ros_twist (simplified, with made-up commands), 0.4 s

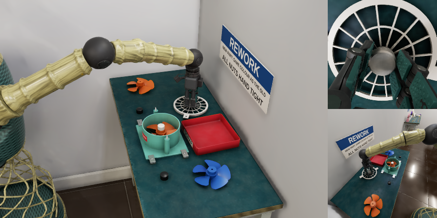R 964 -194 37, 0 0 -100, 60 80 0, 37. Camera 318 -1510 1025, 29 76 -58, 93 -36 0

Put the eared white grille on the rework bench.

twist: {linear: {x: 0.000, y: 0.000, z: -0.015}, angular: {x: 0.00, y: 0.00, z: 0.00}}
gripper: {position: 0.033}
